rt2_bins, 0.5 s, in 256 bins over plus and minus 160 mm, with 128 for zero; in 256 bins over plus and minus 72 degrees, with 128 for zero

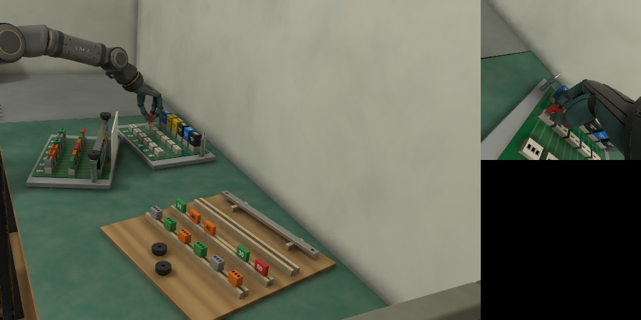R 685 252 60, 8 2 -100, 100 6 8, 5, tips 12 29 104, 20 46 106, 6 47 105. Base. Camera 200 -1192 590, 45 80 -39, 89 -45 11

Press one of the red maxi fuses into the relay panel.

0 128 128 122 128 128 128 255 131 143 118 125 120 124 127 120 123 128 128 128
